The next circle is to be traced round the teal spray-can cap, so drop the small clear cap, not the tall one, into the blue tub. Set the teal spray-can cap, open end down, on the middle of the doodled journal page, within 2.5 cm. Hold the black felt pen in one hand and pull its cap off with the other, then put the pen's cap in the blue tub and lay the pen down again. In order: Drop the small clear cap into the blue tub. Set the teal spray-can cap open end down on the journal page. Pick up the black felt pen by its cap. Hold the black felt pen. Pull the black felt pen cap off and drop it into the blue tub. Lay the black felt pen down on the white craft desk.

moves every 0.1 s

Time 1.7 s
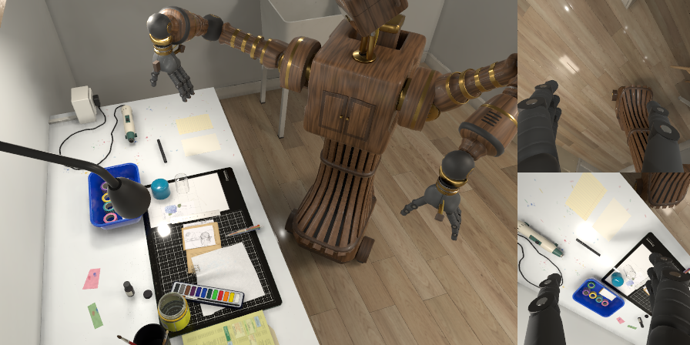C547 R425719554500600500589500454126t500425645i523574647m500574647r477574647e457699624 L630750435500600500411500546126t500576645i523426647m500426647r477426647e683648485

hold
hold
R500498500 L500499500
R500494500e500494500 L500494500e500494500
R501486500e498491499 L500486500e500486500
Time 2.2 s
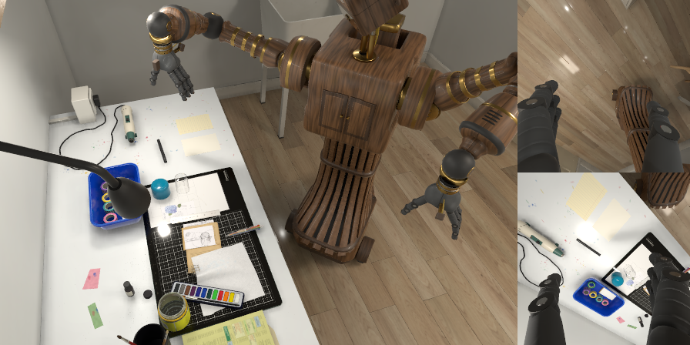C547 R425717554500600500589500454126t500425645i523574647m500574647r477574647e458697625 L630748434500600500411500546126t500576645i523426647m500426647r477426647e683647486

R500478500e501477501 L500478500e500480501
R500473501e505462503 L500473501e500477503
R501474500e505464503 L501474501e500478503
R501478500e502475501 L501478500e500480501
R499482500e499484500 L500482500e500481499
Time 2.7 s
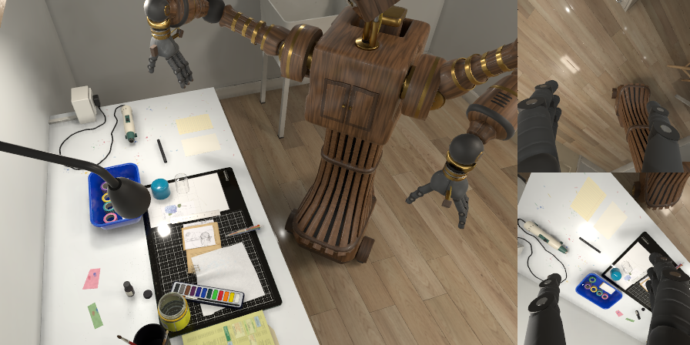C547 R426704554500600500589500454126t500425645i523574647m500574647r477574647e459681625 L630735434500600500411500546126t500576645i523426647m500426647r477426647e683635487

R499483499e498485499 L499483500e500481499
R499485500e495496497 L500486500e500482496
Re494506496 L501492501e500489496
hold
L500500500
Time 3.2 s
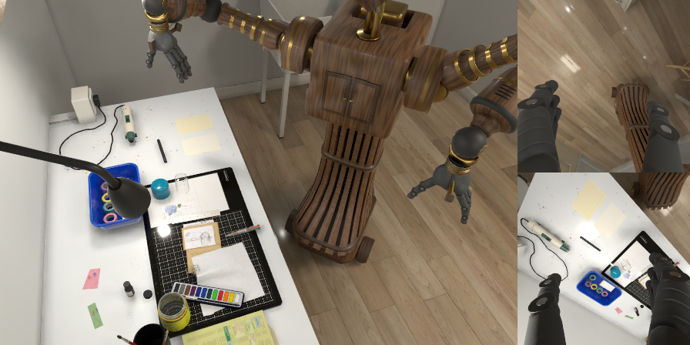C547 R425700554500600500589500454126t500425645i523574647m500574647r477574647e457680624 L630731435500600500411500546126t500576645i523426647m500426647r477426647e684628485

hold
L500499500
R501499499t500503500i500497500m500497500r500497500
R501504489496498498500t500511500i500489500m500489500r500489500
R501510477492495496500t500512500i500488500m500488500r500488500
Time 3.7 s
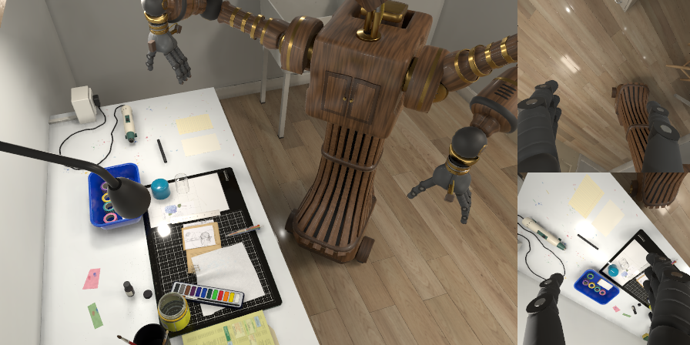C547 R426701551502600496590496456118t500431646i523567647m500567647r477567647e458677624 L630730435500600500411500546126t500576645i523426647m500426647r477426647e683628485

R501514467488493495500t500510499i500489499m500489499r500489499
R500515462485494495500t500508499i500490499m500490499r500490499
R499515458484495495500t500506500i500489500m500489500r500489500
R498514455483496495500t500506500i500488500m500488500r500488500
R495513453482499497500t500507500i500487500m500487500r500487500
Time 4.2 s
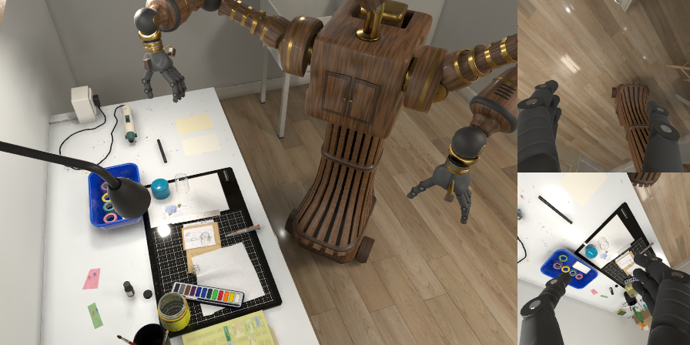C547 R425710528513595470592478469091t500441645i523550647m500550647r477550647e459667621 L630730435500600500411500546126t500576645i523426647m500426647r477426647e683628485

R492512452481501498500t500508500i500488500m500488500r500488500
R488512453482503500500t500508499i500488500m500488500r500488500
R484512454483505501500t500509499i500495500m500495500r500495500
R481513456483506503500t500510500i500495500m500495500r500495500
R477513458484508505500t500511500i500497500m500497500r500497500
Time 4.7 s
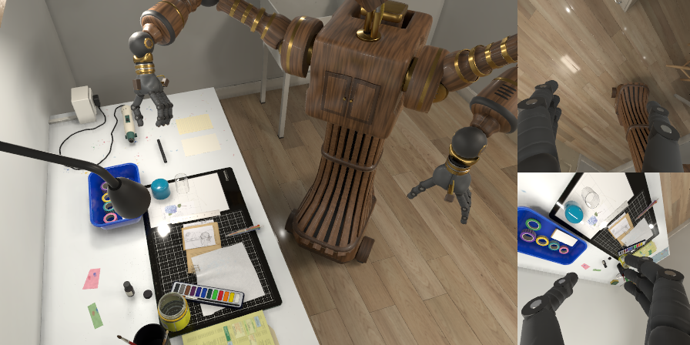C547 R417717503508581442591470470068t500453645i523538647m500538647r477538647e459658610 L630730434500600500411500546126t500576645i523426647m500426647r477426647e683628485

R474514463486509507500t500511500
R472514468488510508500t500506500i500495500m500495500r500495500
R474513475490510508500t500502500i500499500m500499500r500499500
R477512480493509507500t500505500i500497500m500497500r500497500
R486507488496505505500t500503500i500501500m500501500r500501500
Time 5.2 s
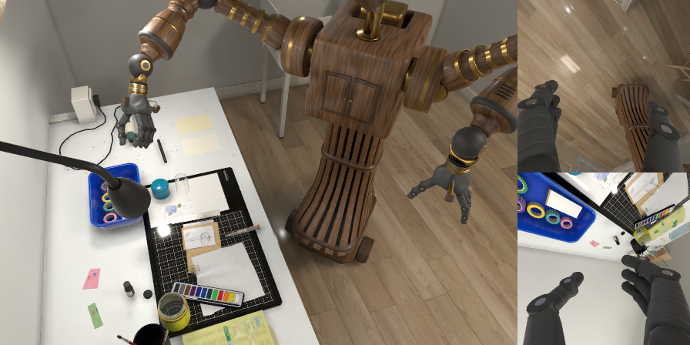C547 R404724489487570430588476460056t500461645i523534647m500534647r477534647e457654597 L630730435500600500411500546126t500576645i523426647m500426647r477426647e684629485

hold
R499499500
R500499501
R500500502 L499500500
R500500500499501500500
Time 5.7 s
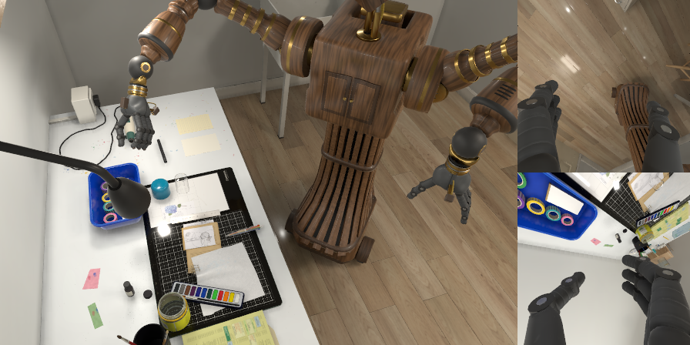C547 R403724488486569429588476459055t500462645i523535647m500535647r477535647e457654596 L630731434500600500411500546126t500576645i523426647m500426647r477426647e683628485

R502500497
R504499494498501500500
R506499491497502501500 L501499500
R508500489496502501500
R510501486495503501500
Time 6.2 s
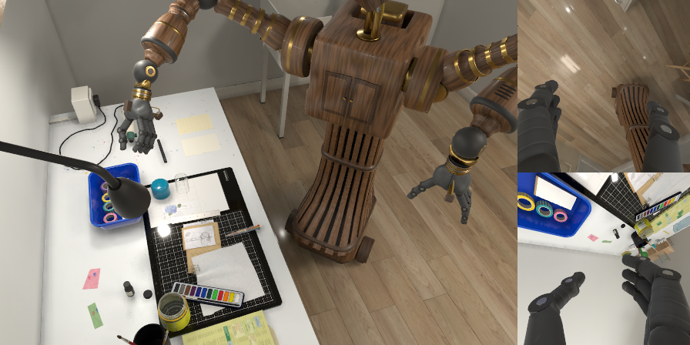C547 R406724483483565426587475458055t500462645i523535647m500535647r477535647e457653594 L630730434500600500411500546126t500576645i523426647m500426647r477426647e683628485

R511501484494504501500
R514501484493505501500
R515501484493506502500
R516501485492506502500
R518502487492507501500
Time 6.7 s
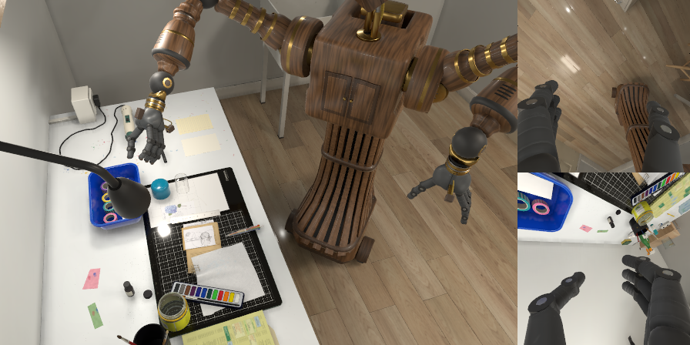C547 R413724475474556421584472453055t500462645i523535647m500535647r477535647e459650589 L630730434500600500411500546126t500576645i523426647m500426647r477426647e683628485

R518503489492507501500
R518504492492508501500
R518505495493509501500
R518505498493509501500
R517505501493509502500
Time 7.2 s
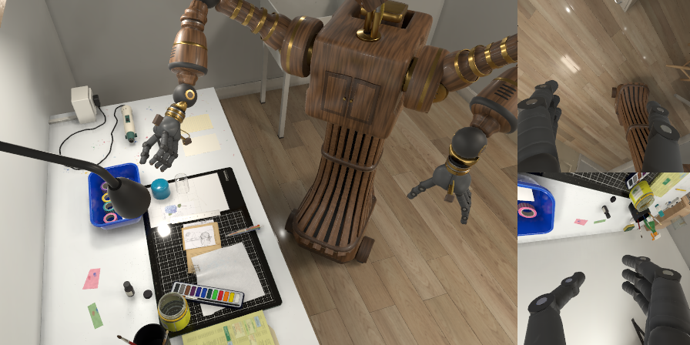C547 R423727471459543419575466444055t500462645i523535647m500535647r477535647e460647583 L630730434500600500411500546126t500576645i523426647m500426647r477426647e683628485

R516505504494510502500
R515505507495509502500
R515505509496509502500
R513504511496509502500
R512503512497508502500
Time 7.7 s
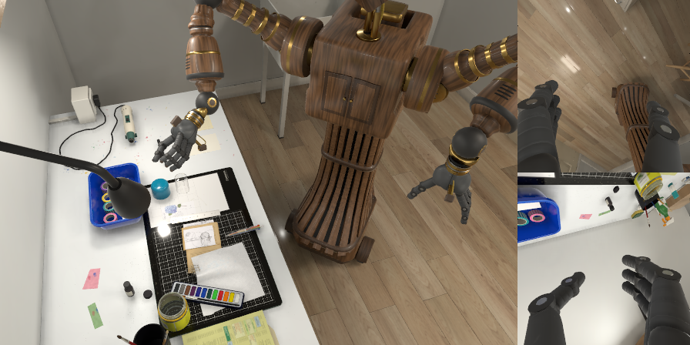C547 R430729476444534424566463434055t500462645i523535647m500535647r477535647e462644576 L630730434500600500411500546126t500576645i523426647m500426647r477426647e683628485

R511503512497507502500
R509503512498506502500
R508502511499505502500 L501500502
R507499510499504502500 L501499502
R505499507499503502500
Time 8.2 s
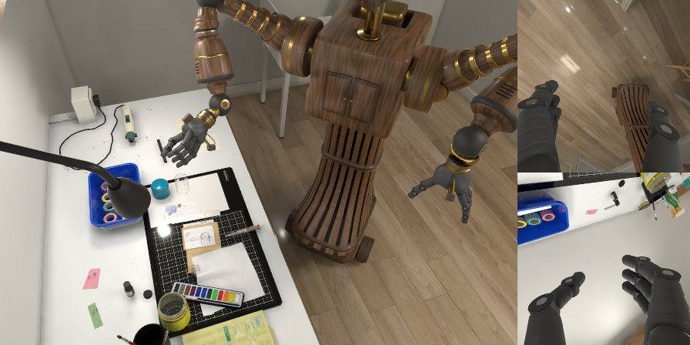C547 R435730482436530429561463430055t500462645i523535647m500535647r477535647e464643573 L631730435500600500411500546126t500576645i523426647m500426647r477426647e684628486

R501501504499503501500 L498500498
hold
R499500501
hold
hold
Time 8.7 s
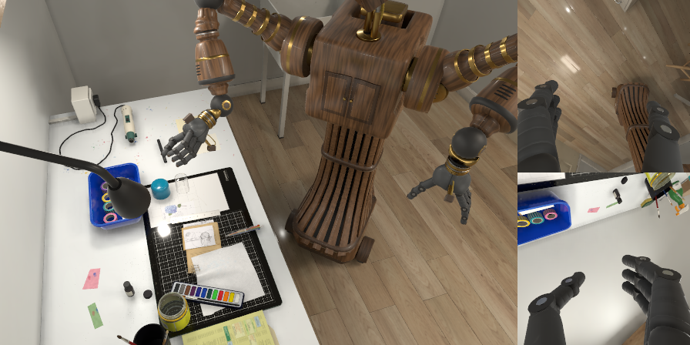C547 R435730483434529430559463429055t500462645i523535647m500535647r477535647e464643572 L630730434500600500411500546126t500576645i523426647m500426647r477426647e683628485

hold
R501500499
hold
hold
R499498501
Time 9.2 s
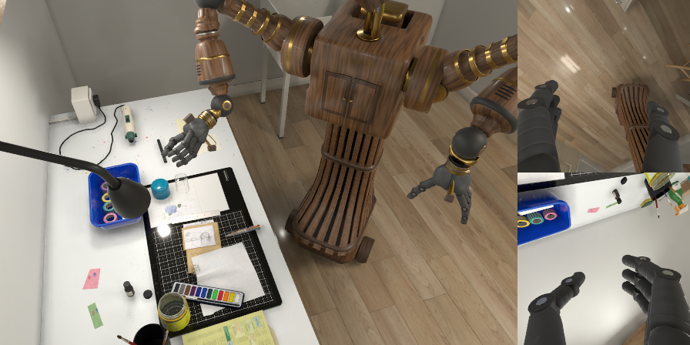C547 R435730482434529430559463429055t500462645i523535647m500535647r477535647e464643571 L630730435500600500411500546126t500576645i523426647m500426647r477426647e684628485

R498497502
R496496503499501501500
R496495504498502501500
R495493504498502501500
R494493503498502501500
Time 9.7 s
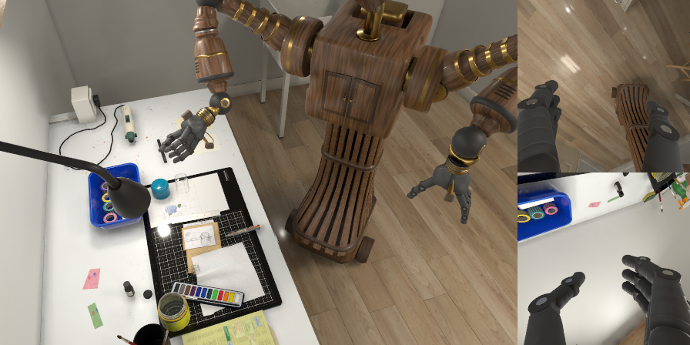C547 R432728484432526431558462428055t500462645i523535647m500535647r477535647e463644575 L630730435500600500411500546126t500576645i523426647m500426647r477426647e684628485

R493492504497502501500
R492491505496503501500
R490490507496503501500
R490489509496504501500
R489489510496504501500
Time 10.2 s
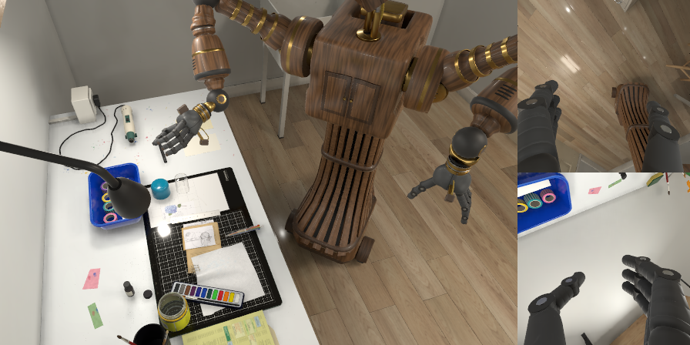C547 R428723488428521434555458427055t500462645i523535647m500535647r477535647e460647583 L630730435500600500411500546126t500576645i523426647m500426647r477426647e684629485

R489489510496504502500
R488489512496505502500 L499500500
R488489513495506501500
R487489513495506501500
R487489514495506501500
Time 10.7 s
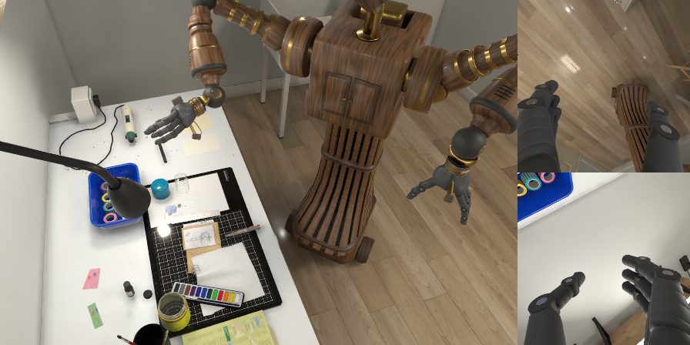C547 R420717494421514440548453426055t500462645i523535647m500535647r477535647e456655595 L630731434500600500411500546126t500576645i523426647m500426647r477426647e683628485

R489489515495506501500
R489489517494506501500 L501499501
R488491516494507501500 L500499500
R486494516495508500500 L498500499
R487495516495508499500
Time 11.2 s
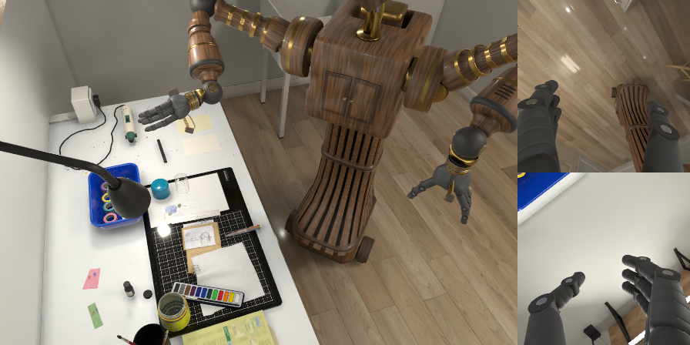C547 R414712503414508449539446425055t500462645i523535647m500535647r477535647e454667607 L630731434500600500411500546126t500576645i523426647m500426647r477426647e683628486

R489495517494507499500
R491496518494507499500
R492498518495508499500
R493500516495508498500e501542514 L500499500
R494501513495507497500e501534508 L501500499
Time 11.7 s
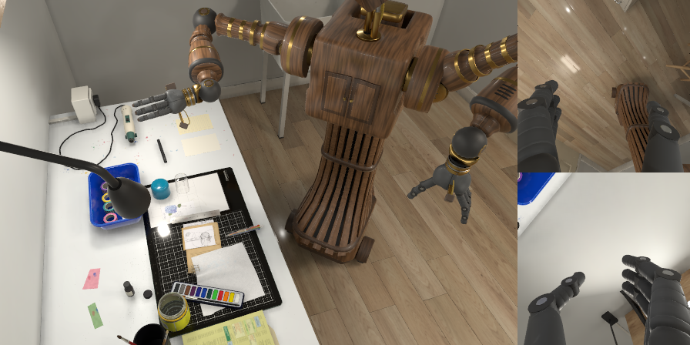C547 R409711511409506460528438426055t500462645i523535647m500535647r477535647e453689617 L630730435500600500411500546126t500576645i523426647m500426647r477426647e683628485

R494503513495507497500e501530505
R495504514495508497500e504535505
R497506513494507496500e504543502
R497507510495507495500 L499499500
R498508507495507494500 L499500499
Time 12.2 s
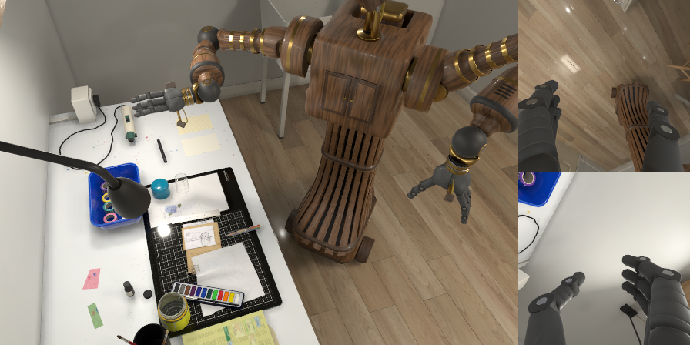C547 R406714519404512473511429430055t500462645i523535647m500535647r477535647e455708620 L630730435500600500411500546126t500576645i523426647m500426647r477426647e683628485

R499511505495507494500
R500511503495506494500
R500511502495506493500
R501512501496506493500
R501514499497505493500
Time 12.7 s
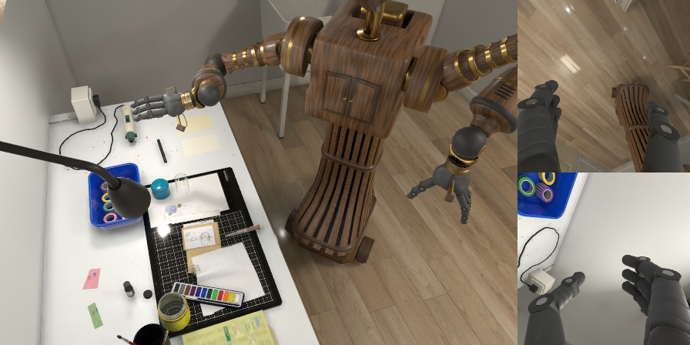C547 R407721519404523483493423436055t500462645i523535647m500535647r477535647e461733612 L630730434500600500411500546126t500576645i523426647m500426647r477426647e683628485

R500515497499504492500
R500516494500504492500
R500517491501504492500
R499518489503503491500
R499519487505502491500
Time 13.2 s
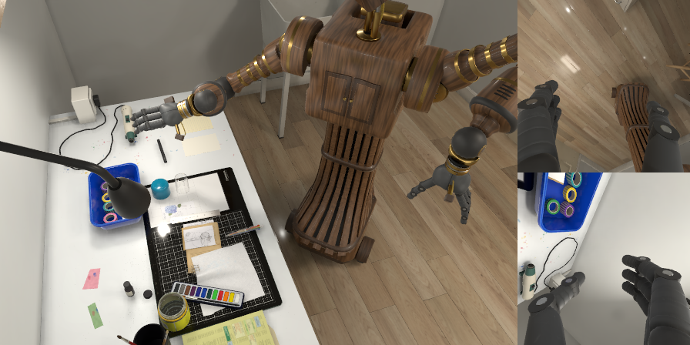C547 R406731515408538490477427435055t500462645i523535647m500535647r477535647e468750597 L630730434500600500411500546126t500576645i523426647m500426647r477426647e683628485

R500521485507501491500
R502521482508499491500
R504521479509498490500
R506521476510497490500
R509520473510495490500
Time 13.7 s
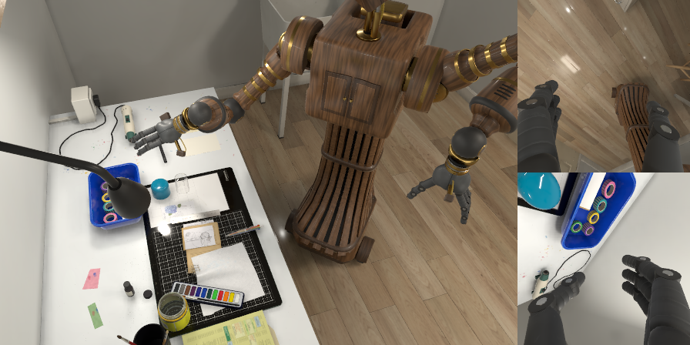C547 R408742505416554495467442425055t500462645i523535647m500535647r477535647e477760575 L630730435500600500411500546126t500576645i523426647m500426647r477426647e683628485

R512518471510493490500
R515516470510493491500
R518515469509492491500
R521512468509490491500
R522509468509490492500 L501499501
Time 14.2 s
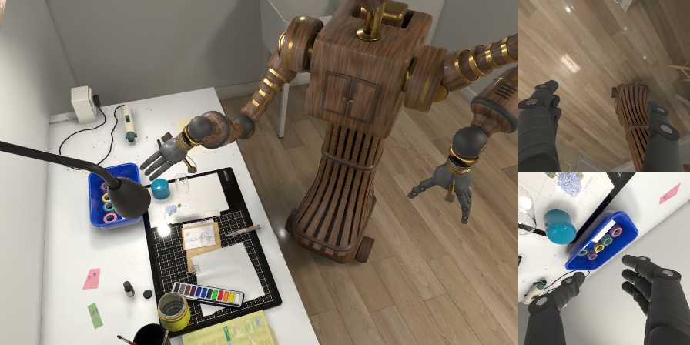C547 R419752486429570494473465410055t500462645i523535647m500535647r477535647e488762554 L631730435500600500411500545126t500576645i523426647m500426647r477426647e684628486

R523508467508490492500
R523507467508489492500
R524504468508488493500 L499500499
R526501469507488494500
R528499471506488494500
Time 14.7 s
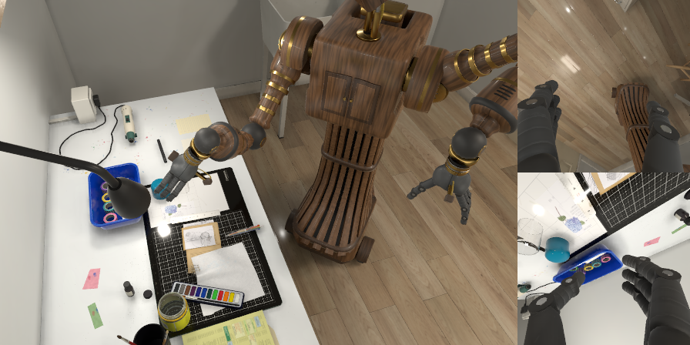C547 R432755468440580492489482402055t500462645i523535647m500535647r477535647e498759536 L630730434500600500411500546126t500576645i523426647m500426647r477426647e683628485

R528498472506488495500
R527497473506489496500
R526497475506489496500
R525496477505490496500
R523495480504491497500
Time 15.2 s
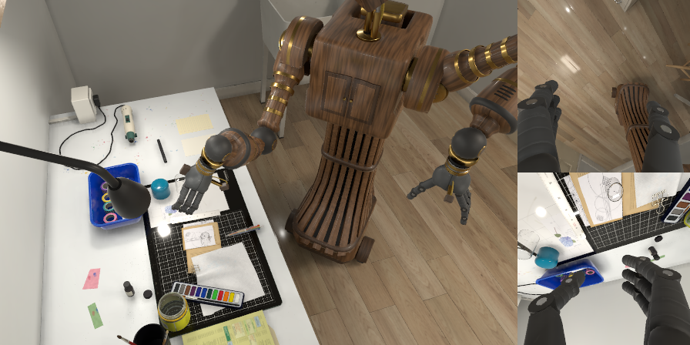C547 R446754455449585490508493401055t500462645i523535647m500535647r477535647e507753524 L630731434500600500411500546126t500576645i523426647m500426647r477426647e683628485

R522494482503491498500 L500499501
R520495483503491498500 L500500500
R518496485503492498500
R516496488503494498500
R514495490502495499500 L501499501
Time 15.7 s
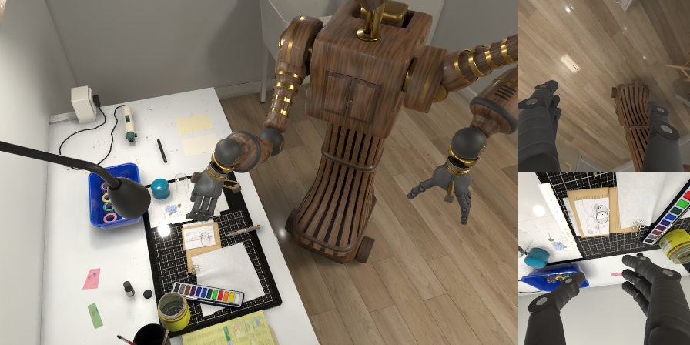C547 R457751446453588488522498403055t500462645i523535647m500535647r477535647e514749518 L630731434500600500411500546126t500576645i523426647m500426647r477426647e684628485

R511496493502496499500
R508497495501496499500
R504498497 L499499500
R502499499501499500500
hold
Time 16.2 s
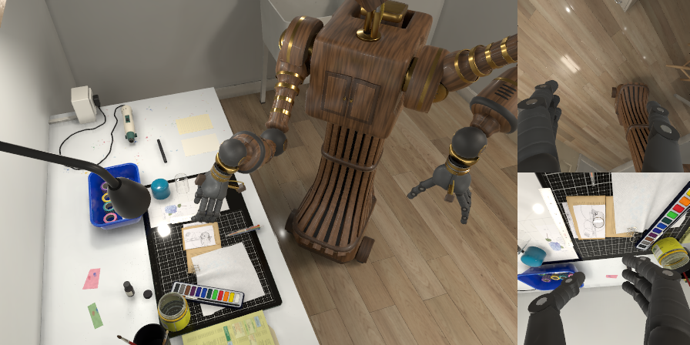C547 R460750444455588488527500404055t500462645i523535647m500535647r477535647e516747516 L630730434500600500411500546126t500576645i523426647m500426647r477426647e684628485

R500499500500500500500 L500500500
R500499500
hold
R500503500500500499500
R501515502500500497500
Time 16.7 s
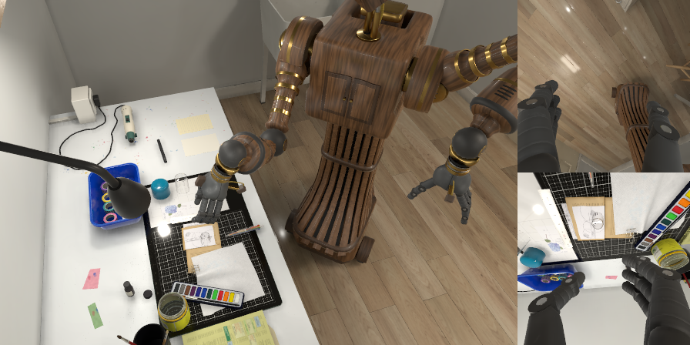C547 R460751444455589487527500404055t500462645i523535647m500535647r477535647e516747516 L630731434500600500411500545126t500576645i523426647m500426647r477426647e684628486

R500528502501500495500
R497534500502500494500
R497532499502499494500 L498500499
R499525500501499495500
R500517501500500497500
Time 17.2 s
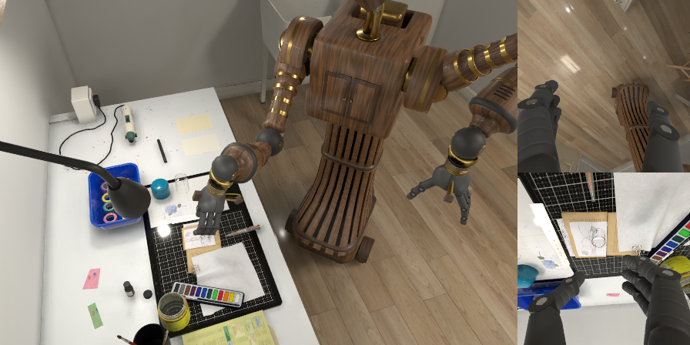C547 R459767444465593490528500404055t500462645i523535647m500535647r477535647e513751520 L630730434500600500411500546126t500576645i523426647m500426647r477426647e683628485

R501509501
R501503501500500499500
R501500499
hold
R501499500
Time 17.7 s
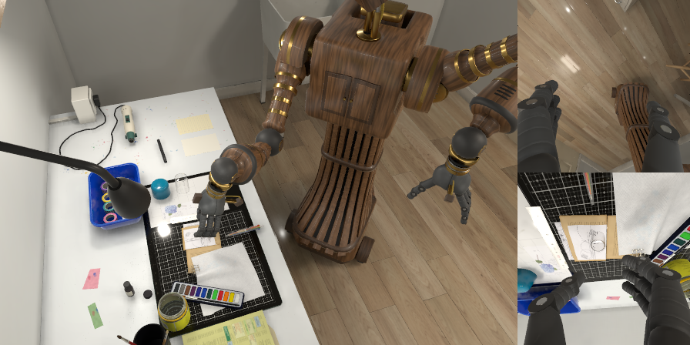C547 R460769444466593490528500404055t500462645i523535647m500535647r477535647e513751520 L630730434500600500411500546126t500576645i523426647m500426647r477426647e683628485

R501501501
R501510503
R500520504
R500527502
R501530501
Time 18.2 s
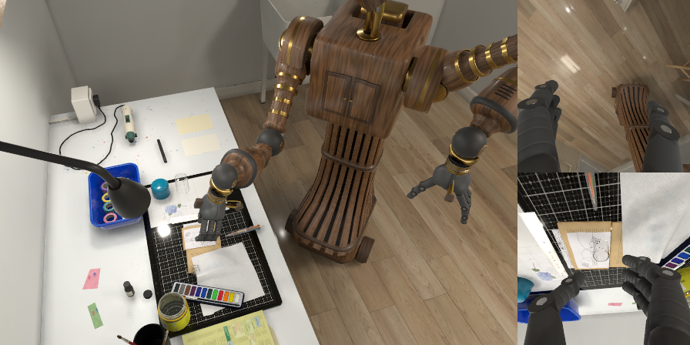C547 R460778445466593490528500404055t500462645i523535647m500535647r477535647e514755523 L630730435500600500411500546126t500576645i523426647m500426647r477426647e684628485

R501528501
R501525502
R500519501
R500515501
R500508501
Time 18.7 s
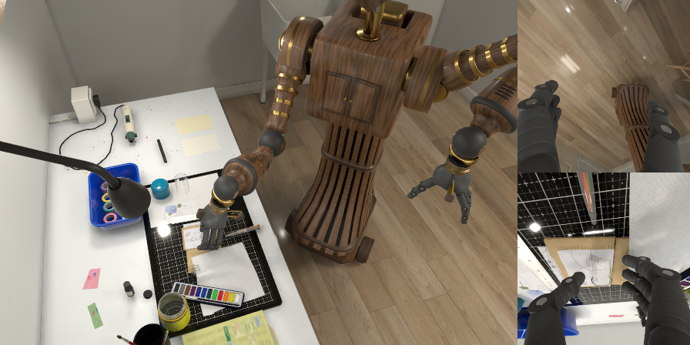C547 R460790446466593490528500404055t500462645i523535646m500535647r477535647e515758526 L630730435500600500411500546126t500576645i523426647m500426647r477426647e684628485

R499502501
L500500500
Ri500501500
Rt500505500i500495500m500495500r500495500
Rt500512500i500488500m500488500r500488500
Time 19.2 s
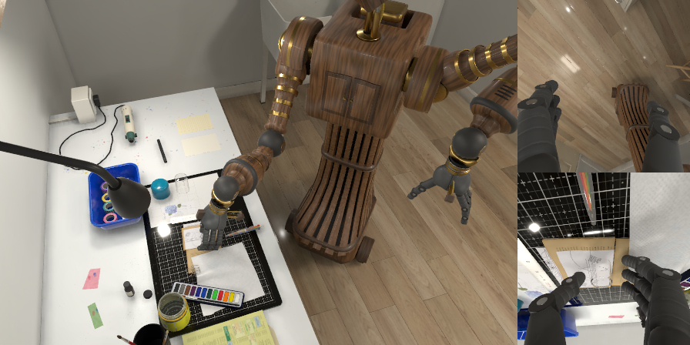C547 R460790446466593489528499404052t500464645i523534646m500534647r477534647e515759526 L630731435500600500411500545126t500576645i523426647m500426647r477426647e684628485

Rt500512500m500488500r500488500
R500500501t500512500i500488500m500488500r500488500
R499500500t500502500i500499500m500499500r500499500 L498500499
Rt500505499i500498500m500497500r500497500
Rt500508498i500496500m500496499r500496499
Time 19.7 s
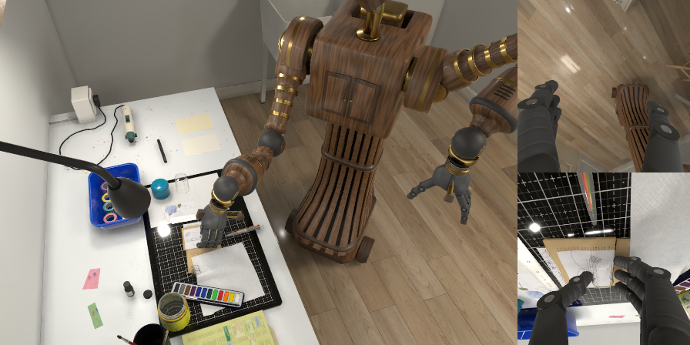C547 R460790446466593490528499404030t500475645i523523646m500523647r477523647e515759526 L630730434500600500411500546126t500576645i523426647m500426647r477426647e683628485

Rt500510497i500495499m500494498r500494498
Rm500495499r500495499
R500500500t500505499m500495499
R501497500m500494499
R501489500i500499500r500499500
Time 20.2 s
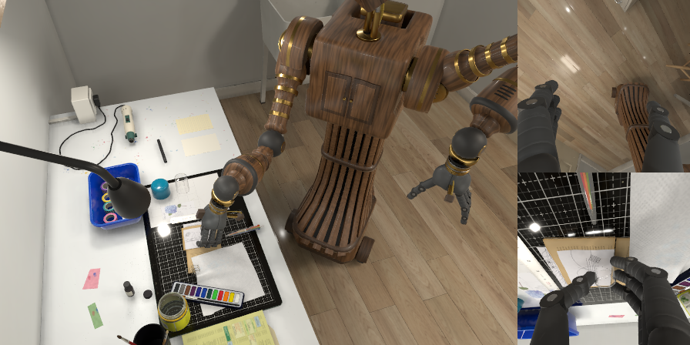C547 R460789446466593490528500404024t500480644i523518645m500522647r477517646e515759526 L630731434500600500411500546126t500576645i523426647m500426647r477426647e683628485

R497480502t500504499i500498500m500493498r500499500
R489475507t500505499r500498500 L500499501
R479476512499500500500m500492498
R468484517499501500500i500499500
R460490521t500506498i500499500r500499500 L501500500
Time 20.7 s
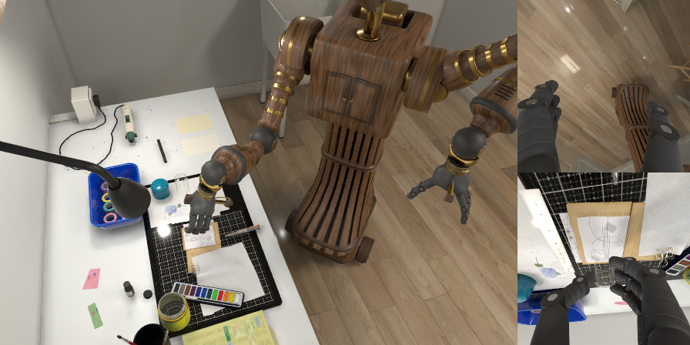C547 R449779452465593489527499404024t500480644i523516645m500522647r477516646e507757528 L630731434500600500411500546126t500576645i523426647m500426647r477426647e683628485

R456493524499501499500i500498500m500491498r500499500
R455493525499502499500 L500499501
R455493526499502499500
R455494526
R454494526499502500500
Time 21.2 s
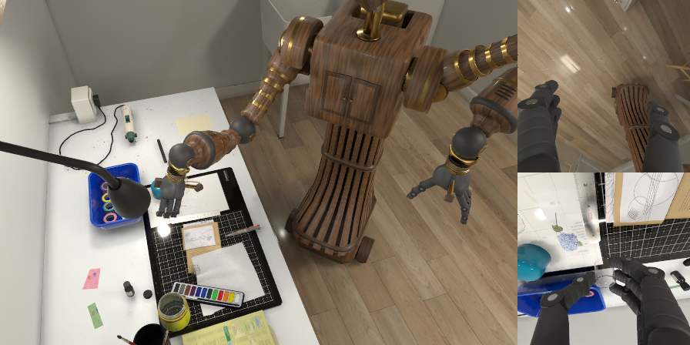C547 R424775465467594488524497403023t500481644i523516646m500522647r477515645e488753538 L630730434500600500411500546126t500576645i523426647m500426647r477426647e684628485

R454493526498502500500
R456493526
R456492526499501500500 L501499502
R455494525499502499500 L500499500
R454498524499502499500 L498500498
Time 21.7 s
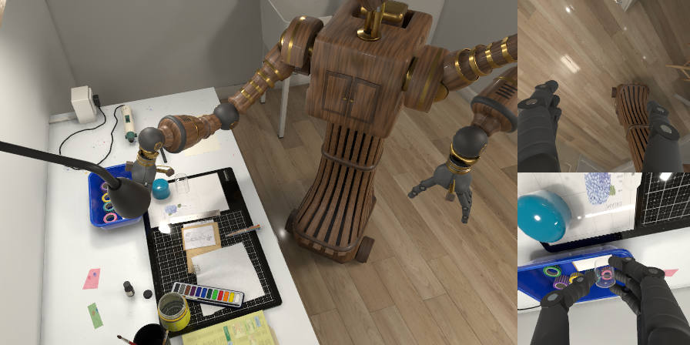C547 R400772479468594487521494402023t500481644i523516646m500521647r477515645e473745547 L631730435500600500411500546126t500576645i523426647m500426647r477426647e684628486

R457509522499501500500
R464519518499501500500
R476527510499501500500
R487529503
R494527500
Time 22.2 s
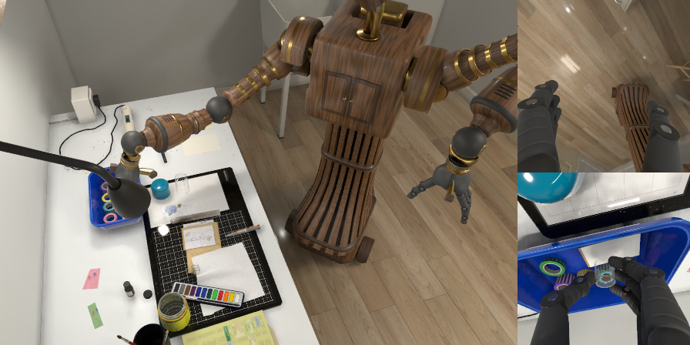C547 R385783485468594486520493402023t500481644i523516646m500521647r477515645e467739549 L630730435500600500411500546126t500576645i523426647m500426647r477426647e683628485

R498520499 L500500500
R500510500
R501502499
L501499500
L501500499
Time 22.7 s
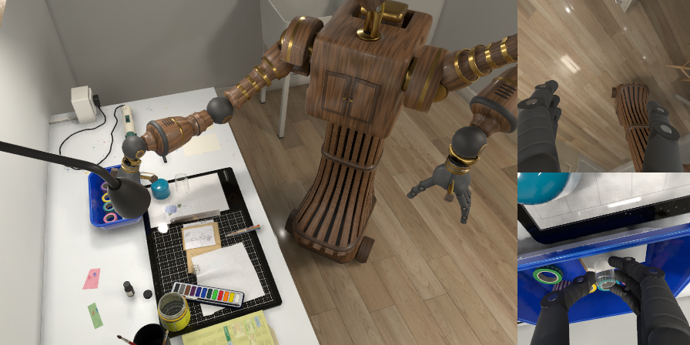C547 R385788485468594486520493402023t500481644i523516646m500521647r477515645e468739549 L630730435500600500411500546126t500576645i523426647m500426647r477426647e684628485

Rt500504499m500493498
R500499500t500501500i500499500m500498500
R500495501t500499500i500501500m500501500r500501500
R502487502t500498500i500503500m500502500r500503500
R503479503t500497500i500504500m500503500r500504500
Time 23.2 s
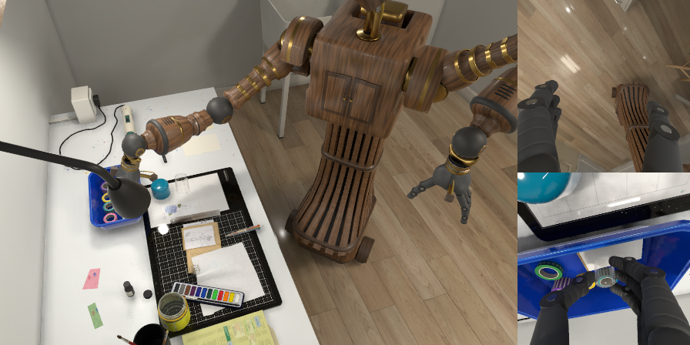C547 R385785485468594486520493402027t500479644i523517646m500523647r477516645e468739549 L630730435500600500411500546126t500576645i523426647m500426647r477426647e684628485

R506471505t500495500i500506500m500504500r500506500 L500500500
R512466507500499500500t500486501i500515501m500512500r500516501
R524468513501497500500t500479500i500522501m500519499r500523501
R534476519502495500500t500473500i500528501m500525499r500529501
R539487521503494500500t500475500i500526500m500522499r500526500
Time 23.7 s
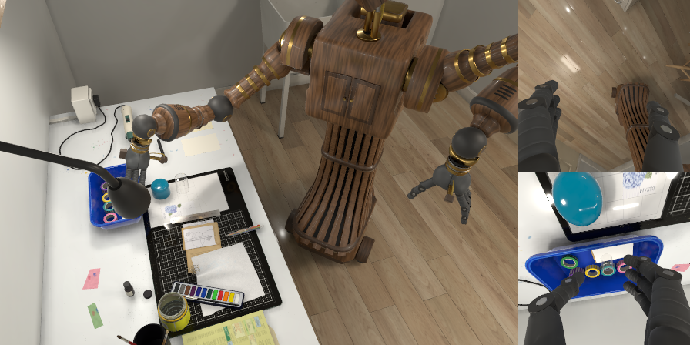C547 R397770491467593486525494403069t500458645i523542647m500544647r477542647e467745559 L630730434500600500411500546126t500576645i523426647m500426647r477426647e683628485

R539495521503494499500t500482500
R534499519503494499500
R528500516502495499500
R521500512502496499500
R516500509
